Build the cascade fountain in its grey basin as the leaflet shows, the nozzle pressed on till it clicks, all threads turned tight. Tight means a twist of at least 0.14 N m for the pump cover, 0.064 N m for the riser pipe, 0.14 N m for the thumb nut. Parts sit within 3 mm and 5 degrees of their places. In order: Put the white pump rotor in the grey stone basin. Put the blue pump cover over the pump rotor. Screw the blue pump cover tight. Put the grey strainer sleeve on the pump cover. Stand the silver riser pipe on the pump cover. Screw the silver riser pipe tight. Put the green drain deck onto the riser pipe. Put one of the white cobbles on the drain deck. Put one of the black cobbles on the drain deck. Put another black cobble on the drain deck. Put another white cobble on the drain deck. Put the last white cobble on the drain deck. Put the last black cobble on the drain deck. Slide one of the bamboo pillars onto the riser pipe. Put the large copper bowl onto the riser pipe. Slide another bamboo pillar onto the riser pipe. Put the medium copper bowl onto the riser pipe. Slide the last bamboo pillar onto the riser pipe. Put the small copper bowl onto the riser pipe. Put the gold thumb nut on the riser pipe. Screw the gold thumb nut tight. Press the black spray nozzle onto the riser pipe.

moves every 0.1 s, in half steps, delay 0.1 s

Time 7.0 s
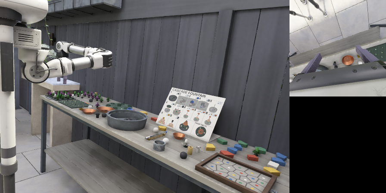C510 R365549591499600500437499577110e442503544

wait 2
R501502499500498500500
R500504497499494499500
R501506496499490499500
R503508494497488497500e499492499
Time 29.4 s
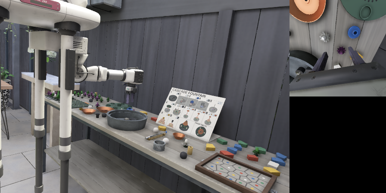C510 R479587661500600499536501593066e487524572

R503544592503468497500
R502554559503478497500
R504552527501490499500
R504532507
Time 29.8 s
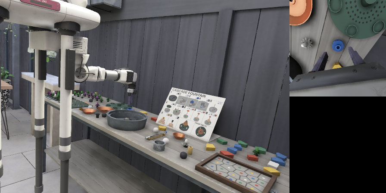C510 R479594680499600500515501599066e471529590

hold
hold
hold
hold
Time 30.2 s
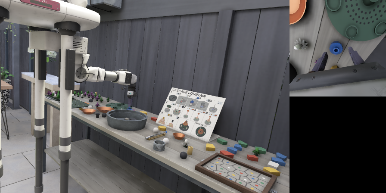C510 R479598681500600500514500599066e470531591

R501512496
R500526492
R500534492
R501534496
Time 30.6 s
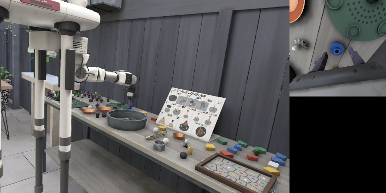C510 R479602680500600500514500599066e471532590

R501534499
R500528500
R500518500
hold
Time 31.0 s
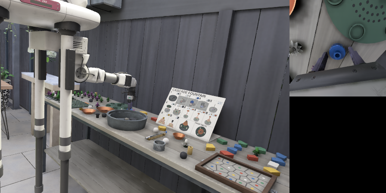C510 R479608680500600500514500599066e470535590

hold
R500498500500500500495
hold
R500500500500500500495
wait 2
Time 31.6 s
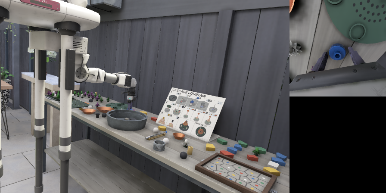C510 R479608679500600500514500599066e470535591

R500500500500500500495
hold
R500500500500500500495
hold
R500500500500500500495
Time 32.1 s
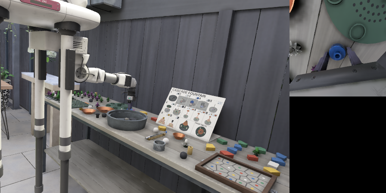C510 R479608679500600500514500599056e470536591

hold
R500500500500500500495
hold
R500500500500500500495
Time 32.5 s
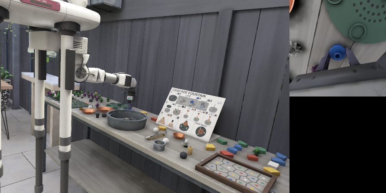C510 R479608679500600500514500599049e470536591

hold
R500500500500500500495
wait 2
R499476499500498500500
R499448496500494500500
R502418487500482500500
R500404475500470500500
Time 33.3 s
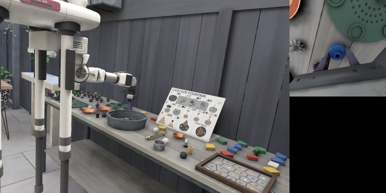C510 R479603679500600500512500599049e471533590

R500410455500458500500
R501428435500452500500
R501452415499448501500
R500472400499446501500
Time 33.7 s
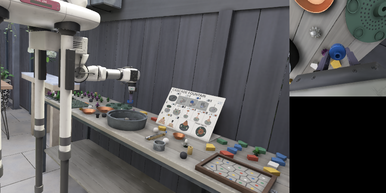C510 R480586671501600501484499599049e481524579

R500488388497446500500e559500397
R501496384497448500500
R501500384499450501500
R500502383499450501500
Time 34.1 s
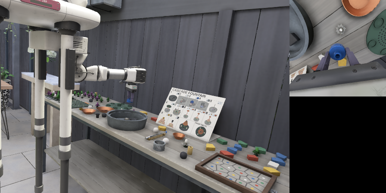C510 R480581649501600500449500586049e494522559

R500502383499448501500
R498502384499448501500
R500504385499448501500
R501504384500448500500
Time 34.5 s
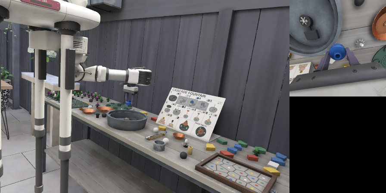C510 R480581627500600500424500565049e500522536

R501510384500448500500
R500518388499448501500
R500538402497450500500
R501556421497454500500
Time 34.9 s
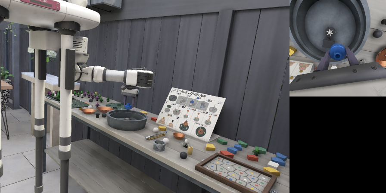C510 R480583601500600501404500528049e500522512

R499560450500468500500
R499550476500484500500e492530477
R499530493
hold
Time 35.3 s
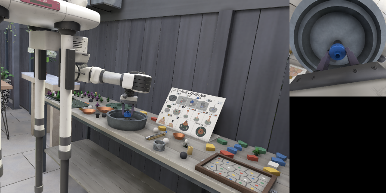C510 R480593589500600500400500505049e498527500

hold
hold
hold
R501510499
R501520499
